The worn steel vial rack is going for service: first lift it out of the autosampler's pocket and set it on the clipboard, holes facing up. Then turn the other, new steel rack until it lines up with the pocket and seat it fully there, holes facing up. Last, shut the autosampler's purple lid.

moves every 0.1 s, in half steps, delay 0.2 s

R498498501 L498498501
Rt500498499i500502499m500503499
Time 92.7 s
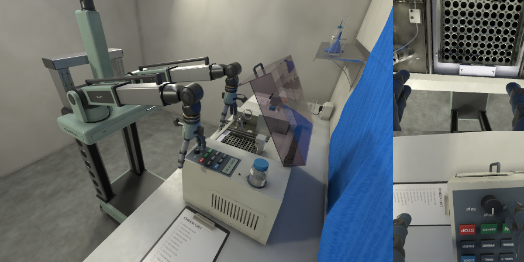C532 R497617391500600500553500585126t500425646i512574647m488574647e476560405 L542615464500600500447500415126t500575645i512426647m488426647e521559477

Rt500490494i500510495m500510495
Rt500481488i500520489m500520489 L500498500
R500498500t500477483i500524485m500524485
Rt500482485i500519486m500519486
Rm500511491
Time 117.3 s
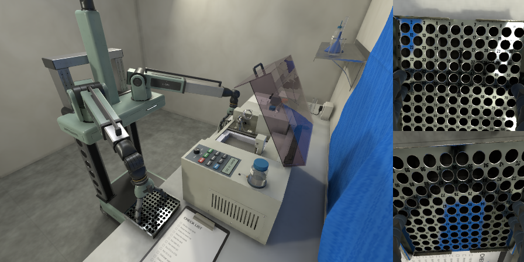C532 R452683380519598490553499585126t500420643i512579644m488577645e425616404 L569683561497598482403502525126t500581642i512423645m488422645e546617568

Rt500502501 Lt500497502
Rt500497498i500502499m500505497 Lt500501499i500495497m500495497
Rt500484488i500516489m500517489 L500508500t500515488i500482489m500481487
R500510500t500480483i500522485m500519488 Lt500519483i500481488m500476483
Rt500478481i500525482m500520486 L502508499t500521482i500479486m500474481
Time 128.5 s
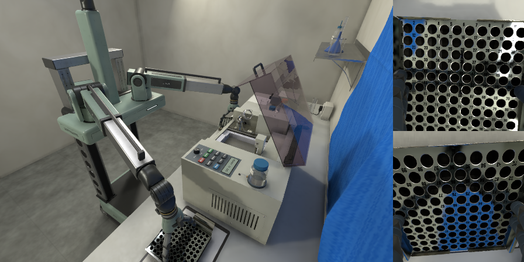C532 R486682344520598491555496583126t500417642i512577644m488578644e458617368 L570676561500598482403504525126t500582637i512423647m488423647e545611568

R492418506t500503501i500496501m500495501 L483404492498492501500t500540463i500469469m500469469
R481400512i500498500 L470384486498484501500t500540463i500470469m500469469
R470388517t500501500 L456372477498476501500t500540463i500470469m500469469
R465394519m500499500 L444368471498470501500t500540463i500469469m500469469
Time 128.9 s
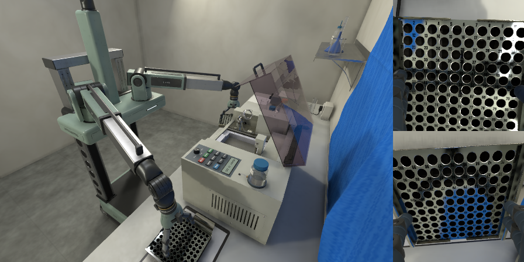C532 R485673344521597491555496583125t500427646i512569647m488569647e457611368 L569666560500598482403504522126t500582637i512423647m488423647e544605568

R468414518t500513504i500490503m500490503 L438368467498468501500t500540463i500469469m500469469
R477440512t500503500i500500499m500501500 L437368468498466501500t500540463i500469469m500469469
Rt500508502i500494502m500495502 L436368466498466501500t500540463i500470469m500469469
Rt500496498i500505499m500505499 L436370466498466501500t500540463i500470469m500469469
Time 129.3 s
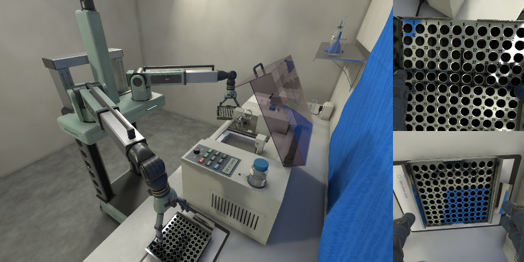C532 R481659347521597491555496583119t500430647i512567647m488566647e452597371 L562648556503598481400504509126t500582637i512423647m488423647e535588565

R498494501 L438372461498466501500t500540463i500469469m500469469
L440376450498464501500t500540463i500469469m500469469
Rm500502499 L443382433496462502500t500540463i500469469m500469469
L449394415496460502500t500540463i500470469m500469469
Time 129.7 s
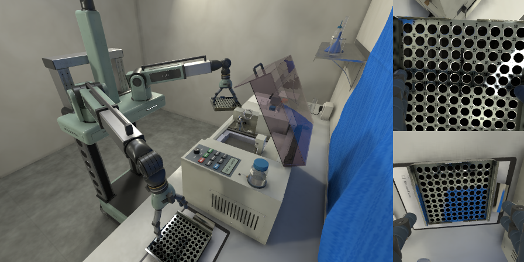C532 R480655348521598492555496583119t500431646i512568647m488567647e451594372 L550625550507598481401504487126t500582637i512423647m488423647e523571560

L455408398496460502500t500540463i500470469m500469469
L464426383498462501500t500540463i500469469m500469469
L473444370498462501500t500540463i500469469m500469469
L481460363498464501500t500540463i500469469m500469469
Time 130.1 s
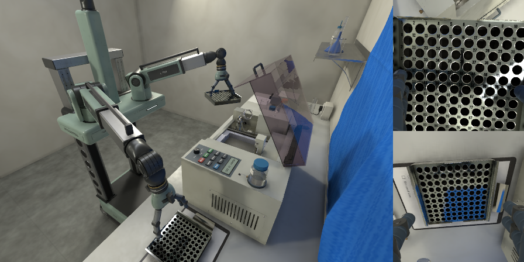C532 R480655348521598492555496583121t500430646i512569647m488569647e451594372 L542609536510598482406503465126t500582637i512423647m488423647e513557549

L486470358496464502500t500540463i500470469m500469469
L489476357496466502500t500540463i500470469m500469469
L489478357498466501500t500540463i500470469m500469469
L491478356498466501500t500540463i500469469m500469469
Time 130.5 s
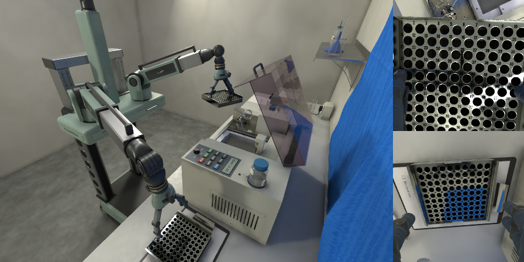C532 R480655348520598492555496583121t500430646i512569647m488569647e451594372 L539603514513598484416503446126t500582637i512423647m488423647e508552531

L490478354497466499500t500540463i500470469m500469469
L490480354496468500500t500540463i500470469m500469469
L491482356496468500500t500540463i500470469m500469469
L495494359496468502500t500540463i500469469m500469469
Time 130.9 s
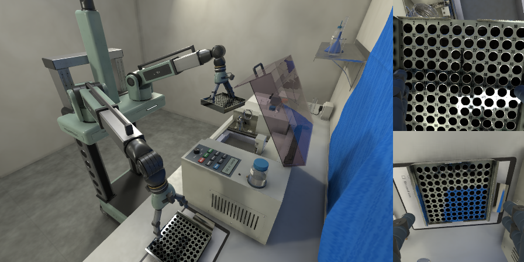C532 R480655348521598492555496583121t500430646i512569647m488569647e451594372 L538600491516598486428502431126t500582637i512423647m488423647e506549511

L501514363498470501500t500540463i500470469m500469469
L509542372498476501500t500540463i500470469m500469469
L518570388497484499500t500540463i500470469m500469469
L526592407497490499500t500540463i500470469m500469469
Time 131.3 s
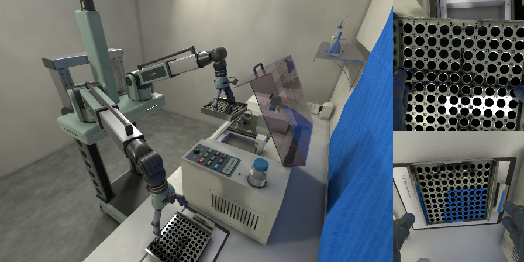C532 R480655348521598492555496583121t500430646i512569647m488569647e451594372 L537600471518598487439501421126t500582637i512423647m488423647e506548491

L532604421t500540463i500469469m500469469
L538600436500496500500t500540463i500469469m500469469
L544584445t500540463i500470469m500469469
L548562454t500540463i500470469m500469469
